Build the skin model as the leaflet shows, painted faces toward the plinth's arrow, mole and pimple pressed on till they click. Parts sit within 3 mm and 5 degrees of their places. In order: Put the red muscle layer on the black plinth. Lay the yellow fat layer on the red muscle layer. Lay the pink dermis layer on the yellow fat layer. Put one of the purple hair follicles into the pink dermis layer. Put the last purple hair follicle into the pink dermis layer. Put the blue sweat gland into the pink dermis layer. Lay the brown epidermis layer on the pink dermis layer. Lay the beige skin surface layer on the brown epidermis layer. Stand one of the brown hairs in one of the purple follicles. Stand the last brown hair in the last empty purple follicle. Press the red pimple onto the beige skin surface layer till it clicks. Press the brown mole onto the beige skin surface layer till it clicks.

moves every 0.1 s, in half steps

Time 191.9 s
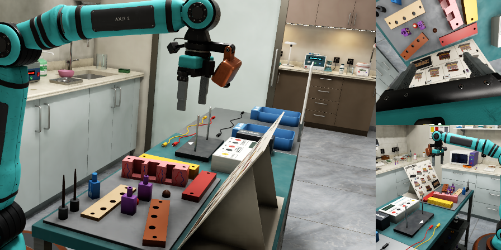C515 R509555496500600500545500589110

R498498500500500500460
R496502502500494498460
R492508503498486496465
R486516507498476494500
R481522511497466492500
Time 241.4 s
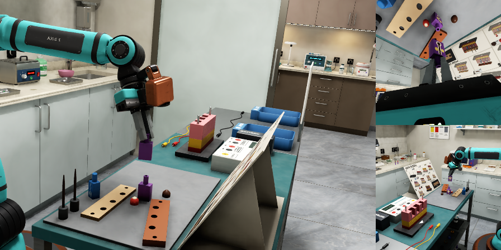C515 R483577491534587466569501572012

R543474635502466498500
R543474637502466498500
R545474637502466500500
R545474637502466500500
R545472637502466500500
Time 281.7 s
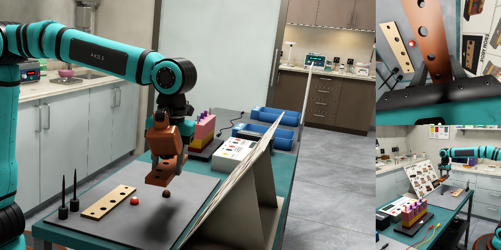C515 R497591473500600499597500476049

R524476632
R525474638
R525474640500502500500
R525474640
R525476640
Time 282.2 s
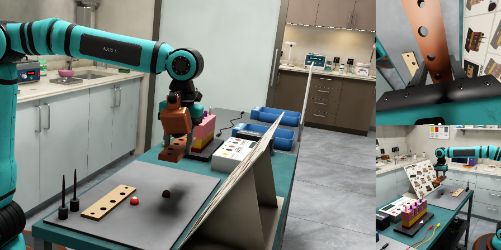C515 R502586501500600499597500475049

R525476638
R525476638502502500500
R525474638
R525474640
R525474640
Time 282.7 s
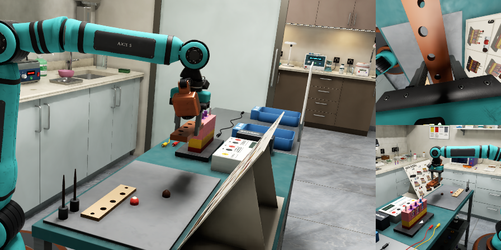C515 R508582531500600498596500473049

R523474640502502500500
R523474638
R523474638
R525476638502502498500
R525474638
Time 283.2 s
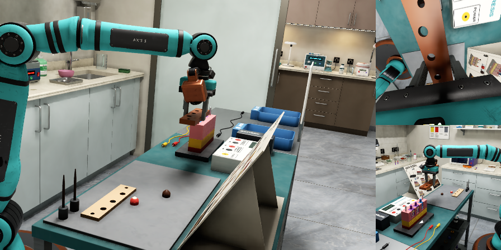C515 R513577560500600498596500472049

R525474638
R525474638502502500500
R525476638
R525480640
R523486638502502500500
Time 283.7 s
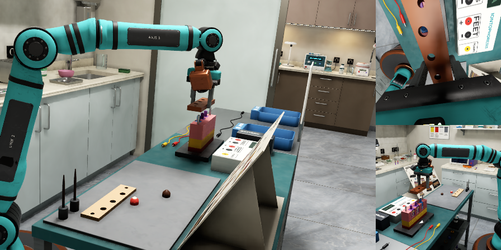C515 R519572590500600499596500471049

R524500634
R520516622502502500500
R515532585
R507540547
R501530516
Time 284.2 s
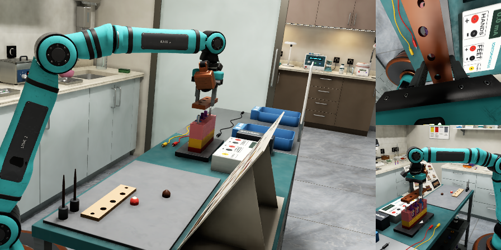C515 R523577612499600499595500470049

hold
hold
hold
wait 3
R496496498
R496496496
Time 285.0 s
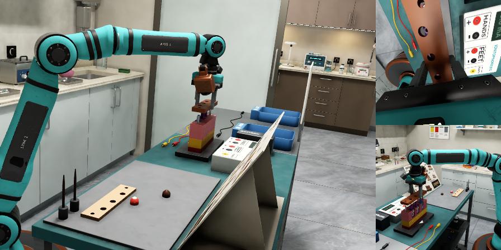C515 R523579613499600499595500470049

hold
hold
hold
R496506500
R496516500500502498500
R496522500
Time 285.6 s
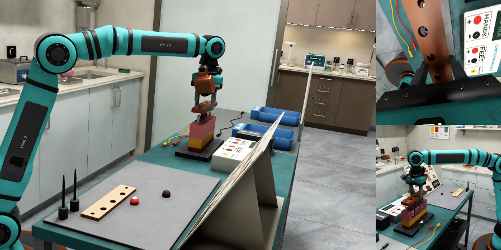C515 R523580612500600499595500470049

R498522500
R498522500
R498524498
R498526498
hold
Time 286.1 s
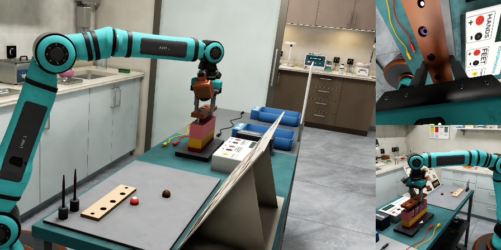C515 R523586613500600499595499469049

hold
hold
R496504498
R496514498
R496520498
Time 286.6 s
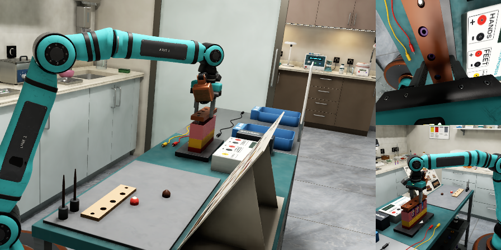C515 R523587613500600500595500469049

R496520498
hold
R496504498
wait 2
R496498498500500500515
R496498498500500500513
hold
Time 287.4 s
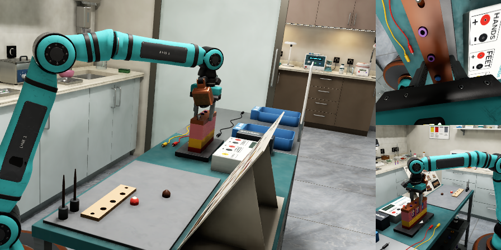C515 R523590613500600500595500469049

hold
hold
hold
R498484500
R498460500
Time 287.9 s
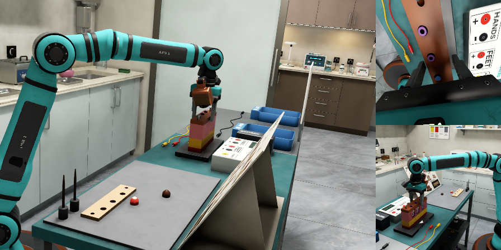C515 R523590612500600500595500469062

R489442479496500500500
R472436444492500501500
R454450409488500503506
R443472384486500505500
R438492374486500505500
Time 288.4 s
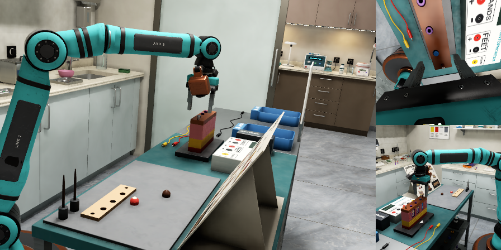C515 R517580600499600494595499469068

R436506370486500505500
R434514370488502505500
R434516370488502503500
R434518370486500503500
R434518370486500503500
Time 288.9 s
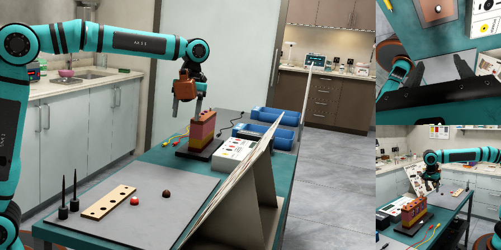C515 R504583573496599485595500469068

R434518370486500505500
R436518368486500505500
R436518368486500505500
R436518368486500503500
R434518370488500503500
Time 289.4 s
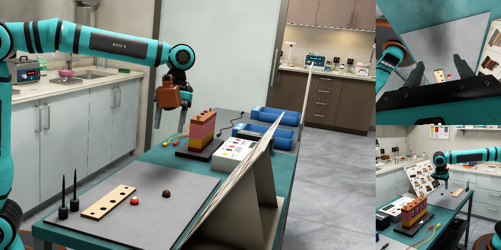C515 R491587545492597476595500469068

R434516370488500503500
R434516370486502505500
R436518370486502505500
R436518370486500505500
R436518368486500503500
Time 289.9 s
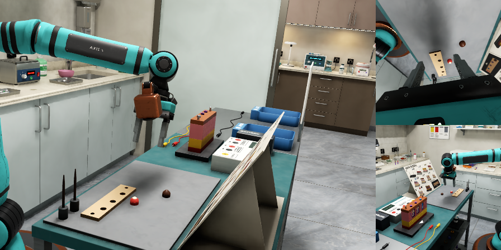C515 R478591517489594468595500468068

R434518370486500503500
R434520370486500503500
R436522372486500505500
R438528374486500505500
R447534390486500503500
